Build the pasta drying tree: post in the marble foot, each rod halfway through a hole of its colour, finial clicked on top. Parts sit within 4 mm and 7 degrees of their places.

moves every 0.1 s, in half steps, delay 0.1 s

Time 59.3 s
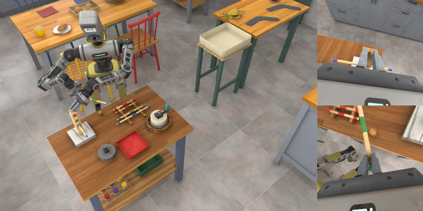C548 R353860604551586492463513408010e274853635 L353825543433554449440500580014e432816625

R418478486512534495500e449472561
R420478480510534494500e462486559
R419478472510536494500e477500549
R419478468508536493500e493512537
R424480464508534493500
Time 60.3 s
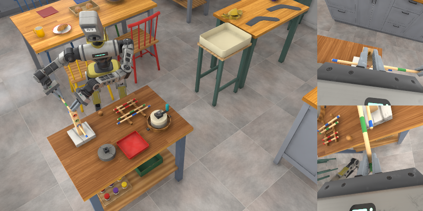C548 R318849592552582477425531442010e261849654 L353825543433554449440500580014e432816625

hold
hold
R511502485500502500500
R519502474
R522500469
R524500465501500498500
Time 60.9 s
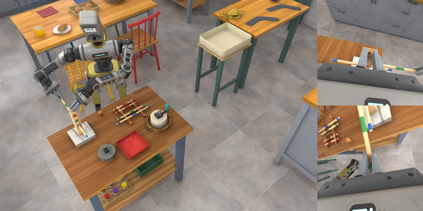C548 R320849590551583476424530442010e261847652 L353825543433554449439500580014e432816625

R533500454
R543500441e511470444
R550500432e532494428
R556502426
R557502424
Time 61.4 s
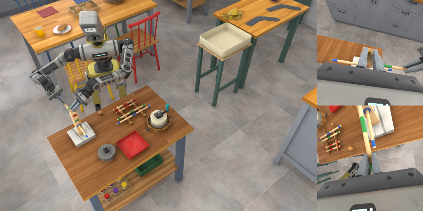C548 R329849577551583477424531443010e263840639 L353825543433554449439500580014e432816625

R555500428
R544500442
R532500460
R517502478
R506502490500500500513
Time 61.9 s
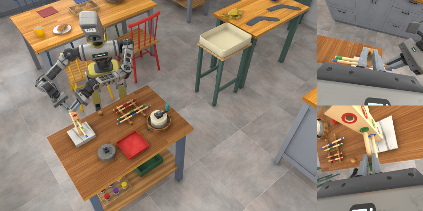C548 R341849561552583477424531443010e277843623 L353825543433554449439500580014e432816625

hold
hold
hold
hold
hold
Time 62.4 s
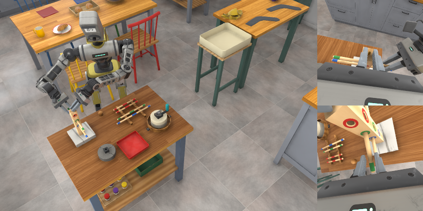C548 R342849560551583477424531443023e278843622 L353825543433554449439500580014e432816625

R489484503
R479468509500498500500
R478462518499494502500
R489470524498490503500
R506484533495482504500
